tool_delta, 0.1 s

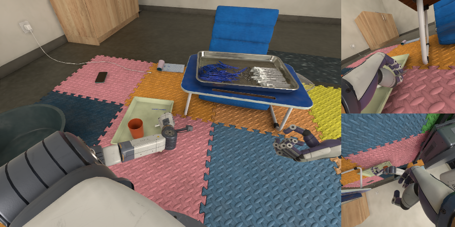R 347 412 308, -61 0 79, -56 71 -43, 11, tips 17 28 107, 17 66 108, 6 43 74, -10 40 66, -22 39 60. L 5 682 600, 17 81 57, 33 50 -80, 4, tips 15 -37 124, 24 -56 125, 6 -57 125, -10 -40 61, -21 -40 54. Base. Head 42 46. Camera 734, 0 72 70, 100 0 0

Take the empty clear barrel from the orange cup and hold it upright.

R500500500500500500501t500500500i500499500m500500500r500499500l501500500 L500500498500500500496t501489496i499506498m500506497r500500498l500500499 B500500500
